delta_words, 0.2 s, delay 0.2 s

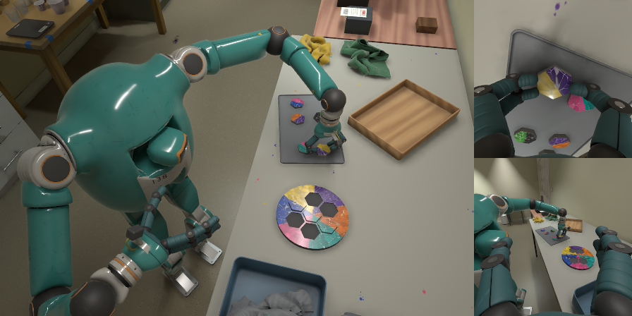R -145 594 344, 59 7 81, 81 -4 -58, 126, tips 0 -75 146, 12 74 147, -12 74 147. L 249 923 754, 1 100 1, -97 1 -25, 42, tips 0 31 130, 12 -28 130, -12 -28 131. Base. Camera 937, -5 78 62, 100 6 0

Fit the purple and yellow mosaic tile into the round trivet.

R right 0 tipaway 0 L up 19 near 3 ccw 1 close 15t500492498i500506499m500508498 B500500500
